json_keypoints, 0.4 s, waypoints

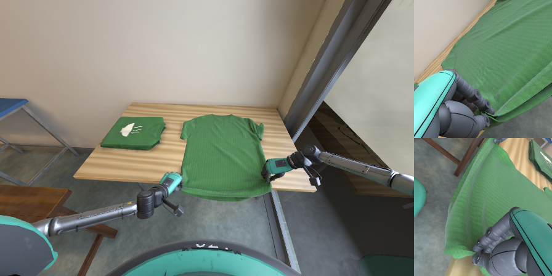R 412 -274 852, -1 0 -100, 8 100 0, 0, tips 15 39 125, 22 53 126, 5 53 127, -13 47 122, -27 49 109. L 357 143 848, 22 -6 -97, -93 30 -23, 0, tips 13 -41 124, 22 -50 126, 2 -51 127, -12 -47 121, -28 -49 109. Base. Head 3 46. Camera 85 4 1464, 69 4 -72, 5 -100 0
{"right": {"points": [413.1, -274.4, 971.6, 411.2, -284.4, 851.6, 412.9, -264.5, 851.6], "thumb": [15.0, 39.2, 125.4], "index": [21.6, 52.6, 126.3], "middle": [4.6, 53.0, 126.9], "ring": [-13.0, 47.1, 121.5], "little": [-27.2, 49.2, 109.3]}, "left": {"points": [330.8, 151.1, 964.9, 347.9, 146.5, 845.8, 366.5, 140.4, 850.3], "thumb": [12.9, -40.9, 124.1], "index": [22.3, -50.1, 125.6], "middle": [2.5, -51.4, 127.0], "ring": [-12.4, -47.3, 121.3], "little": [-27.8, -48.6, 109.2]}, "base": [0.0, 0.0, 0.000], "head": [0.051, 0.798]}

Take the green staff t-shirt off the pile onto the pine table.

{"right": {"points": [411.8, -286.7, 948.3, 409.9, -297.0, 828.3, 411.5, -277.0, 828.3], "thumb": [21.6, 84.6, 97.9], "index": [17.9, 25.8, 112.0], "middle": [5.2, 37.6, 118.2], "ring": [-13.0, 47.0, 121.5], "little": [-27.2, 49.4, 109.3]}, "left": {"points": [323.2, 161.6, 938.2, 346.5, 159.7, 820.1, 365.5, 156.7, 825.6], "thumb": [21.7, -82.5, 98.7], "index": [17.4, -24.9, 111.7], "middle": [5.3, -35.4, 118.0], "ring": [-12.4, -47.2, 121.3]}}
